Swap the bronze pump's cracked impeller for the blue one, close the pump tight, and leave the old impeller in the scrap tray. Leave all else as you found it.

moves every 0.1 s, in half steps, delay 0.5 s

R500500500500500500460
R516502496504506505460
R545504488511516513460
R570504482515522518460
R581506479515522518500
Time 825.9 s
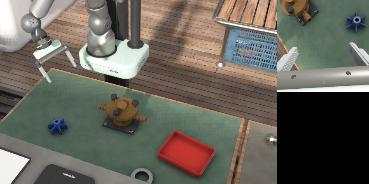C541 R423725531546584472421525444110e437633616

R586508478515522518500
R589510477516522519500
R588512479517522518500
R587516480518522516500
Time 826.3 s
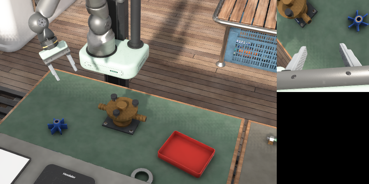C541 R430726529538588474415522452055e440632617

R569514483515516514500
R542510488509510508500
R525508494505508503500
R521508496505506503500e516504486
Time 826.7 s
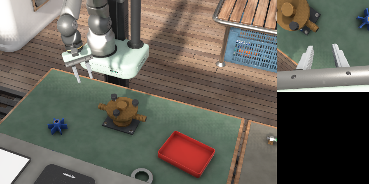C541 R449728524521596480406514469040e446631617

R521508496505504503500e532504486
R522508495505504503500e542504488
R522508495504506505500e547506489
R524508496504506505500e548506490
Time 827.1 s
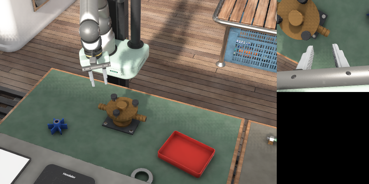C541 R462730521511599487402508480040e449633610

R525508497507506504500e559510484
R527510493510508506500e574518479
R532512494511510509500e582524480
R529510494509508508500e576526483
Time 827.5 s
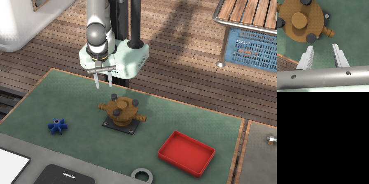C541 R467732520508599491401506484040e455634607

R516506496504504505500e546516490
R503502499502502501500
hold
hold
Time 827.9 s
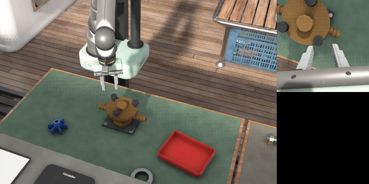C541 R473734519503600497401503490040e468637603

R500518500e513508494
R500536500e526514488
R500542500
R497538501
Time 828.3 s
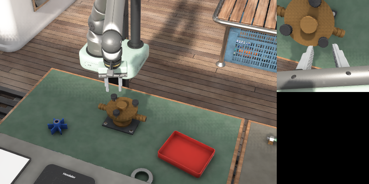C541 R476735519500600500400500494040e479640601

R498528499
R500514500
R500504500
hold
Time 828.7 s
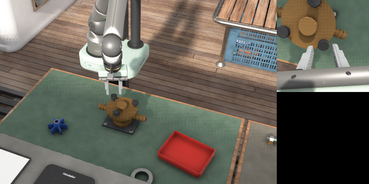C541 R476741519500600500400500493040e482642600

hold
R500500500500500500460
hold
hold
